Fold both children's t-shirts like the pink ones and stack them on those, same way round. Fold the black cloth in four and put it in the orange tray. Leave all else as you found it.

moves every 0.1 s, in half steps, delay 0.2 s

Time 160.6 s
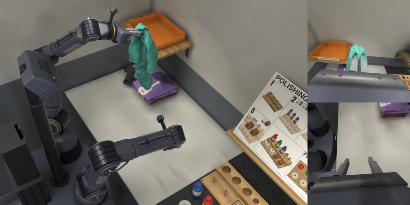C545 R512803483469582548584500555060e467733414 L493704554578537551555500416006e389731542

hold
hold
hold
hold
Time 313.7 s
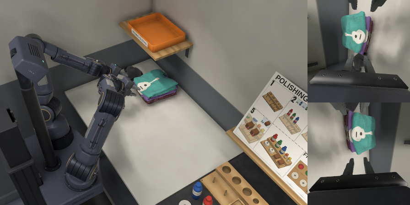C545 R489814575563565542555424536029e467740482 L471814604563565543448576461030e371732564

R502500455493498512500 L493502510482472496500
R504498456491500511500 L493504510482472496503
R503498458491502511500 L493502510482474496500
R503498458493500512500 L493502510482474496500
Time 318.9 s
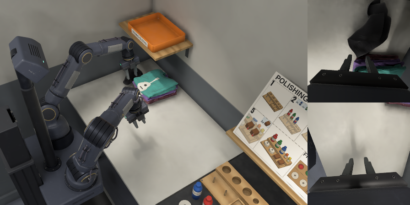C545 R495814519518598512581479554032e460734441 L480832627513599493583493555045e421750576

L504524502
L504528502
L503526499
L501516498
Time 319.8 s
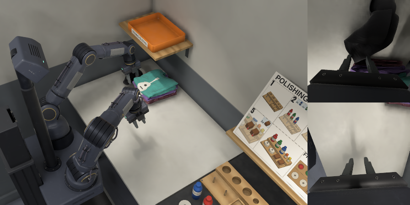C545 R495814519518598512581479554032e460734441 L482841628513599492583493556045e424754578

L498522499
L498522499e512508498
L496520498
L496520498500500500497
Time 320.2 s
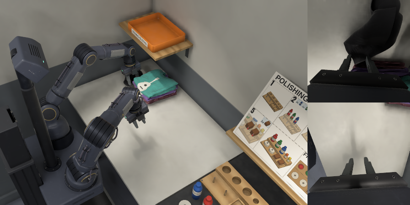C545 R495814519518598512581479554032e460734441 L482844628513599492583493556045e425755579

L498520499500500500496
L499518497500500500509
L499510497
L498506499
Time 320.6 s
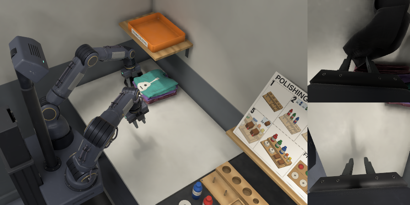C545 R495814519518598512582479554032e460734441 L481849628513599492583493556044e427756579

hold
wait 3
L498506499501500498494
hold
hold
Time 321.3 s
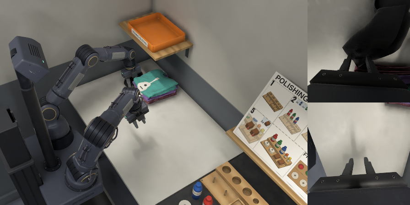C545 R495814519518598512582479554032e460734441 L481849628513599492583493556044e427757579

hold
hold
hold
hold
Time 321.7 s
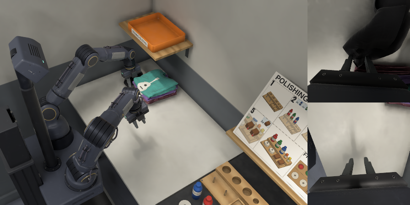C545 R495814519518598512581479554032e460734441 L481849628513599492583493556038e427757579

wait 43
L498506499500500500494
hold
hold
L498506499501500498500
L498506499501500498497
hold
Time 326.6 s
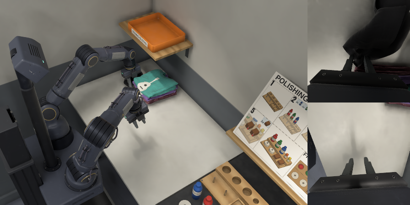C545 R495814519518598512581479554032e460734441 L481849628513599492583494556032e427757579

hold
hold
L498506499501500498496
hold
hold
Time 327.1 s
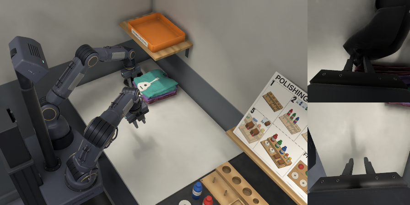C545 R495814519518598512581479554032e460734441 L481849628513599492583493556025e427757579

hold
L500506500500500500494
hold
L498506499500500500497
hold
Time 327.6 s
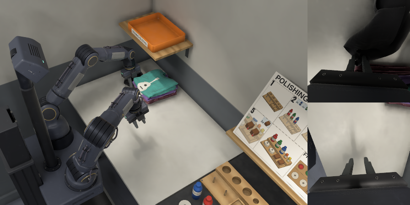C545 R495814519518598512581479554032e460734441 L481849628513599492583493556019e427757579

L498506499501500498496
hold
hold
hold
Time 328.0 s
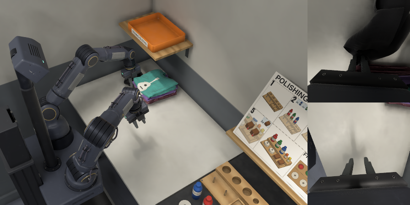C545 R495814519518598512582479554032e460734441 L481849628513599492583493556013e427757579

L498506499500500500495
hold
hold
hold
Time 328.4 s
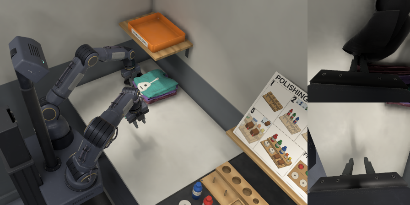C545 R495814519518598512581479554032e460734441 L481849628513599492583493556006e427756579

L498506499500500500495
hold
hold
hold
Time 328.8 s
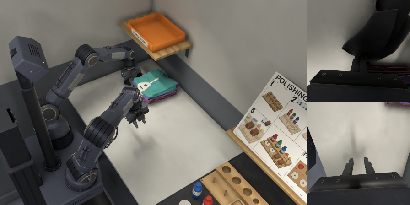C545 R495814519518598512581479554032e460734441 L481849628514599492583493556002e427756579

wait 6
L496498500
L490490502
L486484503
L485478500
L484476497
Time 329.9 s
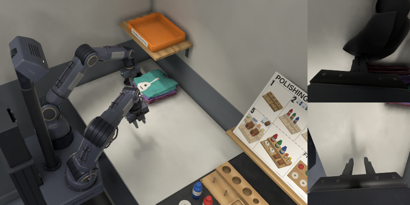C545 R495814519518598512582479554032e460734441 L480848628513599492583493556002e426756579

L485474495
L484474491502504501500
L483474488504506502500
L481474488504508502500
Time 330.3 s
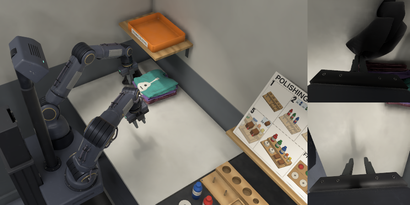C545 R495814519518598512581479554032e460734441 L477844628513599493583493556002e423753578

L478472486504508502500
L477470483504508502500
L474468480504508502500
L471468476504508502500
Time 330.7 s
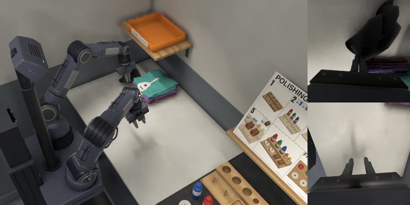C545 R495814519518598512582479554032e460734441 L473838625512599495586492551002e419748575

L469468476502508501500
L467466475501508503500
L466464472503508503500
L465464470504508502500
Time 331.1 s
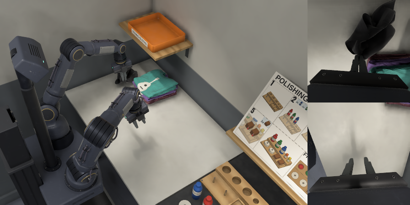C545 R495814519518598512582479554032e460734441 L467832620511599496589492545002e412742571

L465466470504508502500
L476478479
hold
hold
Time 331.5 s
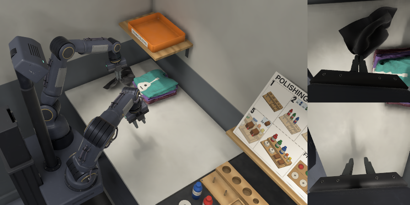C545 R495814519518598512581479554032e460734441 L460824614510600498591492540002e401736566

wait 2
L498498499
L498494499501502498500
L492474492505508498500
L486452483507514499500
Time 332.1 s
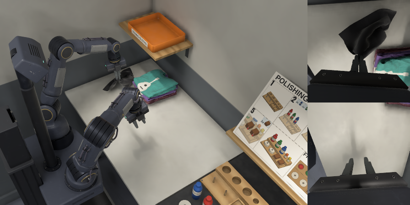C545 R495814519518598512581479554032e460734441 L460824614509600498591492540002e402736566

L484442478508518497500
L484442476508520497500
L487444475510520498500
L491446476509520500500
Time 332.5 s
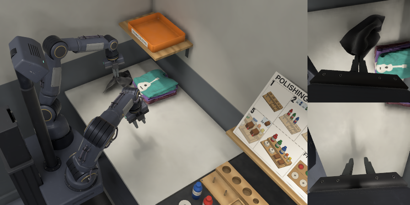C545 R495814519518598512581479554032e460734441 L458816611511599501594489532002e394733563

L493446475509520500500
L493448475508520497500
L496448474508520497500
L498448475508518497500
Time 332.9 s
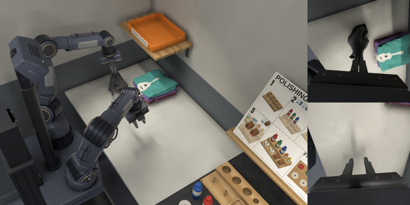C545 R495814519518598512582479554032e460734441 L456805606513599506598486516002e384731561

L500452474510518498500
L502452475510520498500
L506452476509522500500
L507454475509522500500
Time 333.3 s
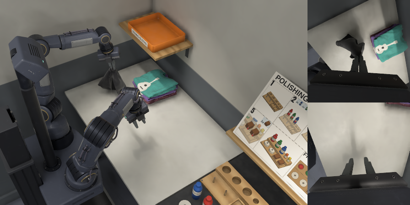C545 R495814519518598512582479554032e460734441 L456794601516598510599483502002e376731561

L509454474510522498500
L511456470508522497500
L512456468509522500500
L514458467509524500500
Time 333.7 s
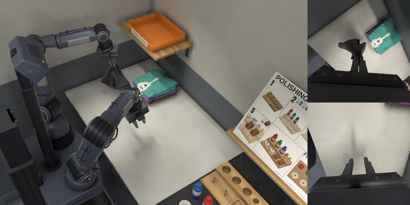C545 R495814519518598512582479554032e460734441 L458784596520597514597483485002e372731561

L516458468510522498500
L518458464510522498500
L516460463509522500500
L519462460510524498500
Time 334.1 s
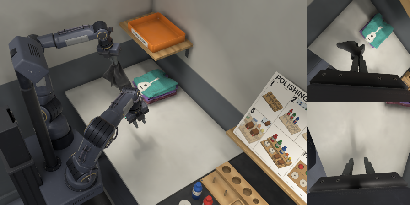C545 R495814519518598512582479554032e460734441 L461775589523596517593483468002e372731561

L521462461510522498500
L523462458510522498500
L525464458510522498500
L524466460507522499500
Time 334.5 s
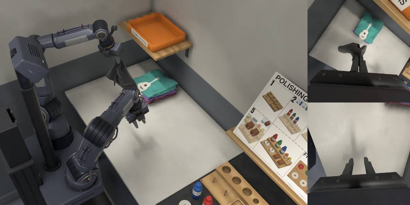C545 R495814519518598512581479554032e460734441 L466766580528594520585485450002e375730558

L513478475504514500500
hold
L498498499
hold
